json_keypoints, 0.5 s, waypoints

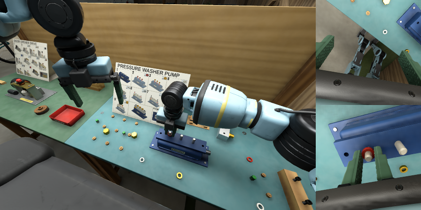R 457 79 101, 0 1 -100, 0 -100 -1, 21. L 349 279 314, 0 0 -100, 43 -90 0, 110. Base. Camera 158 28 543, 69 25 -68, 34 -94 0
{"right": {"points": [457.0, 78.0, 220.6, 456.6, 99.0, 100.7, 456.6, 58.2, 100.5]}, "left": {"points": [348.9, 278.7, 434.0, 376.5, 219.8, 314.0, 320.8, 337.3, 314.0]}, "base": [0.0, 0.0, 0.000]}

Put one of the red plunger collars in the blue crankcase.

{"right": {"points": [457.4, 77.9, 207.2, 457.0, 105.0, 87.3, 457.0, 52.2, 87.0]}, "left": {"points": [349.1, 278.7, 434.0, 376.7, 219.8, 314.0, 321.0, 337.3, 314.0]}, "base": [0.1, -0.1, 0.000]}
